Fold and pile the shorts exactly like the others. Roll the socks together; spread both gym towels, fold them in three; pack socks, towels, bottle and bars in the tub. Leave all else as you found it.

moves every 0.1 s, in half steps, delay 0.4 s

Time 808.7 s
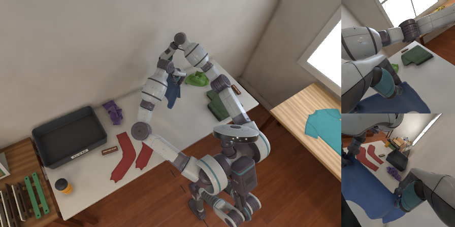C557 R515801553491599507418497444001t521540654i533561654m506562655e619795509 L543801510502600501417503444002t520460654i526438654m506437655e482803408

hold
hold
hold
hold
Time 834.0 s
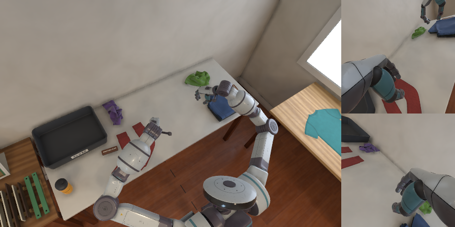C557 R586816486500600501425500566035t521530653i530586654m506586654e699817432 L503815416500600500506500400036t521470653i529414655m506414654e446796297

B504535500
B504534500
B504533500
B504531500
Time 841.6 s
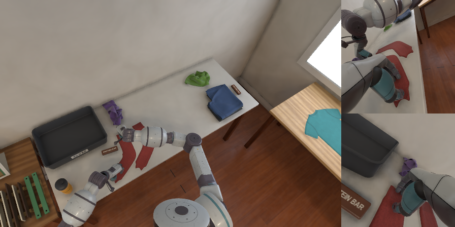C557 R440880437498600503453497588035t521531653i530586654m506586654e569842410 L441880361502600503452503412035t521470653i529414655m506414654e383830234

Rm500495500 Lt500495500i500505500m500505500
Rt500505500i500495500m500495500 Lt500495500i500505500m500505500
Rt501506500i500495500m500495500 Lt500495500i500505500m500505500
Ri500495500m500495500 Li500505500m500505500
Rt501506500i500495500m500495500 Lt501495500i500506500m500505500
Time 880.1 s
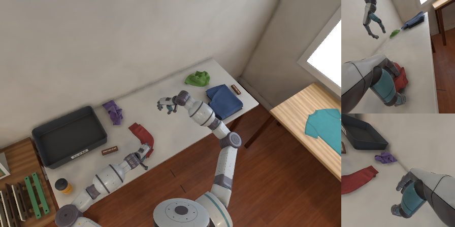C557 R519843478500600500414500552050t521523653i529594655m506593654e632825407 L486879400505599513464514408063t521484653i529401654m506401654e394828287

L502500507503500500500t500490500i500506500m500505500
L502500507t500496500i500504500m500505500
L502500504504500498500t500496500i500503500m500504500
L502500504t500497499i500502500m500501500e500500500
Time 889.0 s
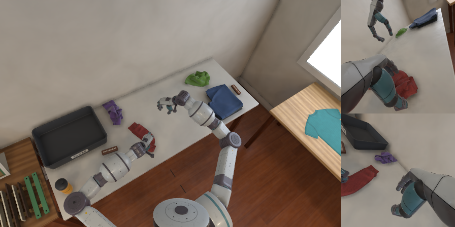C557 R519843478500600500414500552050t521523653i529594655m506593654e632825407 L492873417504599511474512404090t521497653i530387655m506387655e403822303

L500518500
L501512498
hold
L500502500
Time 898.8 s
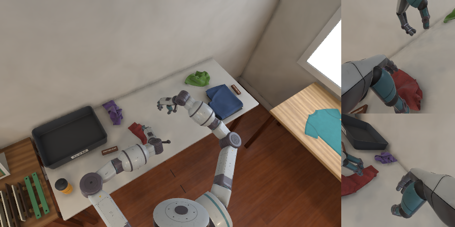C557 R519843478500600500414500552050t521523653i529594655m506593654e632826407 L491867431488597521542524412114t521510653i530376655m505375655e420803323

L497506503490516494500
L497506503491516495500
L499512502495510496500
L500522500497504497500
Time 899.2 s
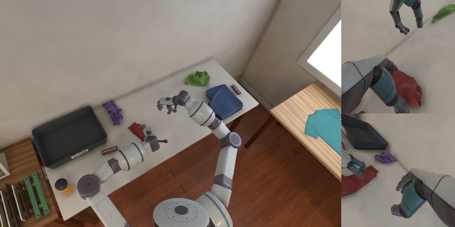C557 R519843478500600500414500552050t521523653i529594655m506593654e632825406 L491868431494599513531515406115t521510653i530374655m505374654e418802320

L500526500
L502526501e503512505
L502526501e502510504
L500526500e502514504
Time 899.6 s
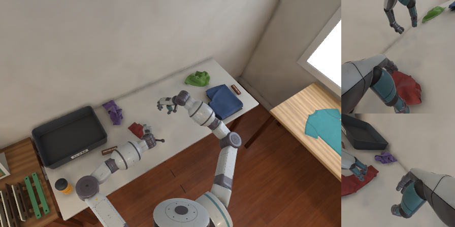C557 R519843478500600500414500552050t521523653i529594655m506593654e632825406 L491869431498600508521508403115t521510653i530374655m505374654e417804319

L500526500e498510499
L500524500e498510499
L500516500
hold
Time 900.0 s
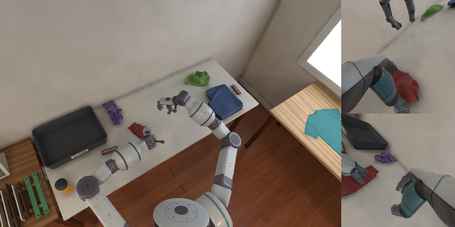C557 R519843478500600500414500552050t521523653i529594655m506593654e632826407 L491875431499600507521507402115t521510653i530374655m505374654e417807320

hold
hold
Lt501496501i500501500m500502500
Lt501492501i500505500m500505500
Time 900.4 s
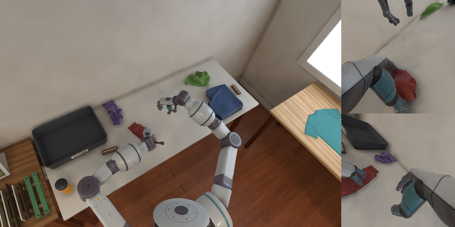C557 R519843478500600500414500552050t521523653i529594655m506593654e632825407 L491880431499600507521507402115t521510653i530374655m505374654e417809320

L500500497t500489501i500508500m500508500
Lt500489500i500509500m500510500
Lt500490500i500509500m500511500
L501498498t500491500i500510500m500511500
Lt500490500i500510500m500511500
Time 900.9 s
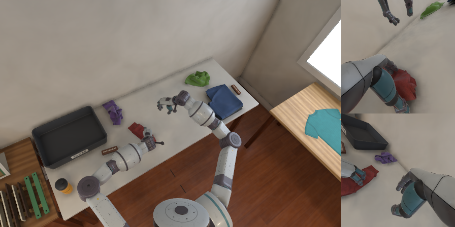C557 R519843478500600500414500552050t521523653i529594655m506593654e632825407 L491880432499600507521507402109t522506653i530377655m505376654e417809320

Lt500491500i500510500m500511500
Lt500491500i500510500m500511500
L501500498t500492500i500511500m500511500
Lt500492500i500511500m500511500
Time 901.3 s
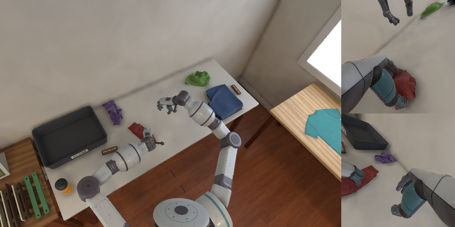C557 R519843478500600500414500552050t521523653i529594655m506593654e632825407 L491880431499600507521507402083t522493654i530389655m506390654e417809320

L500500497t500491500i500511500m500511500
Lt500491500i500511500m500510500
Lt500490500i500511500m500510500
Lt500489500m500505500
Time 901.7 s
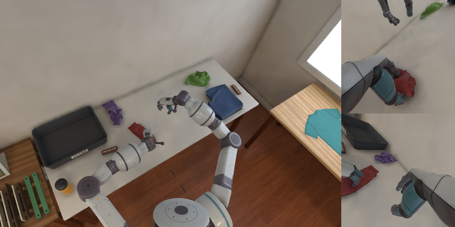C557 R519843478500600500414500552050t521523653i529594655m506593654e632825407 L491880431499600507521507402058t522482654i530402655m506404655e417809320

L501500498t500489500i500507500m500506500
L501500498498500499500t500495500
Lt500498499i500503499m500501500
L498500499t500490497i500509498m500504499
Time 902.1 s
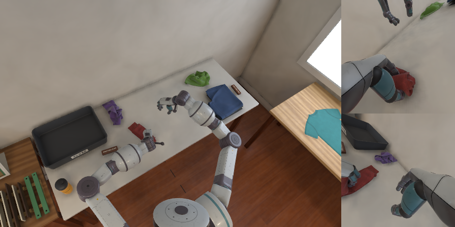C557 R519843478500600500414500552050t521523653i529594655m506593654e632825407 L491880431499600507521507402034t522471654i530416655m506417655e416809319

Lt501483495i500512496m500506498
L501498498499500502500i500510497
Lt501493498i500505498m500502499
Lt500496499i500503499
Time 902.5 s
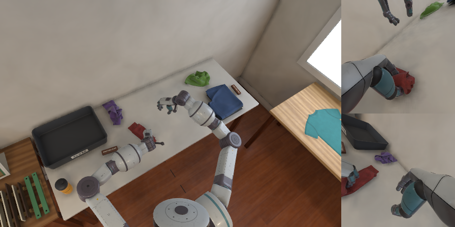C557 R519843478500600500414500552050t521523653i529594655m506593654e632825407 L491880430499600506521506402020t522463654i530423655m506422655e416809319

L500500500498500499500t500498500i500501500m500499500
L500500497t500499500
Lt500499500i499501500
Lt499500500
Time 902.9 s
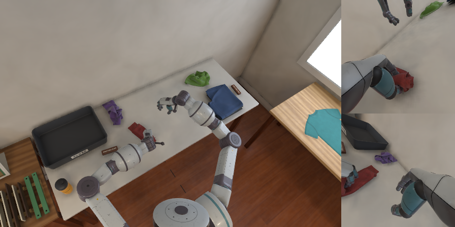C557 R519843478500600500414500552050t521523653i529594655m506593654e632825407 L491879430499600506521506402009t522456652i530428654m506426654e417809320

Li500501500
L501500498497500500500t500501500
Lm500500501
hold
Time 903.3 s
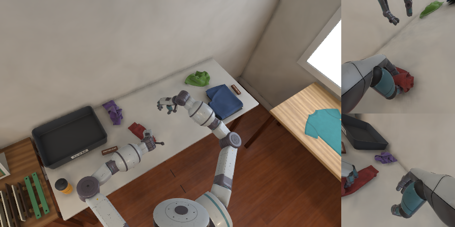C557 R519843478500600500414500552050t521523653i529594655m506593654e632825407 L491879430499600505521505402012t522458653i530427654m505425654e416809319

Li499500500
L498500499498500499500
hold
L500500500497500500500i501500500
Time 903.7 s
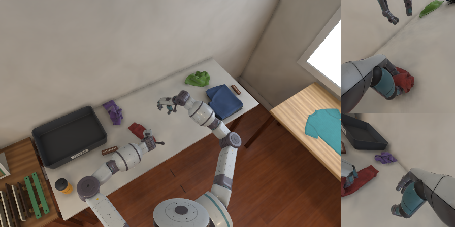C557 R519843478500600500414500552050t521523653i529594655m506593654e632825407 L491879429499600504521504402014t521460653i530427654m505425655e417809320

L501500498
hold
Li500501500
hold
hold
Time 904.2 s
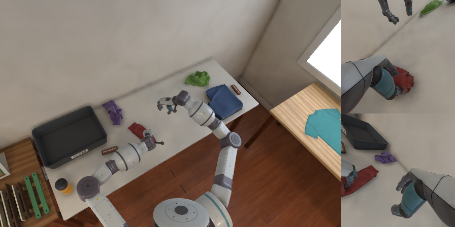C557 R519843478500600500414500552050t521523653i529594655m506593654e632825407 L491879429500600503521503402014t521460653i529426655m505425655e417809320

hold
Lt500498500i500502499
Lt501490498i500507498m501503499
Lt502481494i499512495m501506497
Lt502476491i499516494m501509496
Lt502477492
Lm500506498
L500500500500498500500t502478492
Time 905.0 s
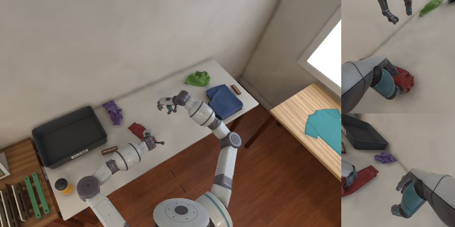C557 R519843478500600500414500552050t521523653i529594655m506593654e632825407 L491879429499600502521503402011t522458653i530428654m506425655e417808320

L499498504498488499500
L499498507497478497500t502480493
L498498509494472498500i500514495e525494524
L497500510491472498500t502481493e526488522
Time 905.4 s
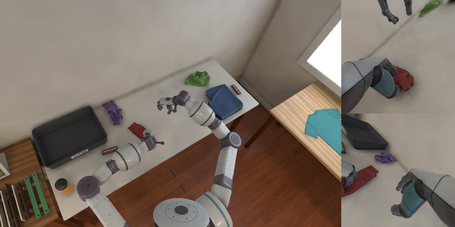C557 R519843478500600500414500552050t521523653i529594655m506593654e632825407 L491879429499600503521503402006t522455652i530429654m506429653e417808320

L497498510491472498500t502482494
L494498510491472498500i499513496
L495500509491472498500t502483494i499512496m500504499
L495498509493472496500
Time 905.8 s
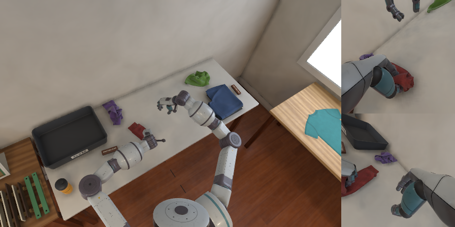C557 R519843478500600500414500552050t521523653i529594655m506593654e632826407 L491879430501600500534500406006t522455652i530429654m506429653e419808322

L495498509492472494500t502483495
L494498508492472494500t502484495e521500518
L491498508493472496500t502485495i499511496e521498518
L492498506493472496500i499510497e518496513
